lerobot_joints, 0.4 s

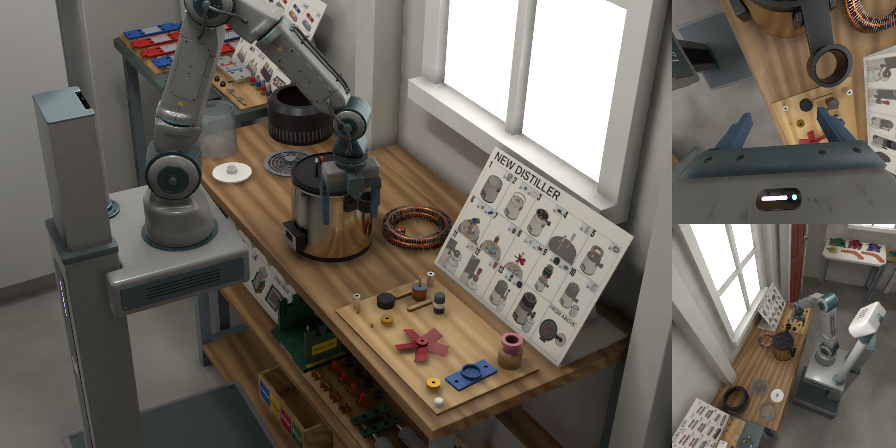R joints 20 11 -15 127 4 43 -117, 366 -206 208, 0 0 -100, 98 -18 0, 94. Torso joints 525. Base. Camera -460 -1819 1363, 37 75 -55, 90 -44 0
{"j1.pos": 20.1, "j2.pos": 10.6, "j3.pos": -14.9, "j4.pos": 127.0, "j5.pos": 3.6, "j6.pos": 43.0, "j7.pos": -117.2, "grip.pos": 85, "t1.pos": 525.4, "forward.pos": 0.0, "left.pos": 0.0, "turn_left.pos": 0.0}

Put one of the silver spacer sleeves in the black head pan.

{"j1.pos": 29.9, "j2.pos": 25.1, "j3.pos": -12.8, "j4.pos": 127.7, "j5.pos": 11.0, "j6.pos": 28.1, "j7.pos": -127.8, "grip.pos": 85, "t1.pos": 525.4, "forward.pos": 0.0, "left.pos": 0.0, "turn_left.pos": 0.0}
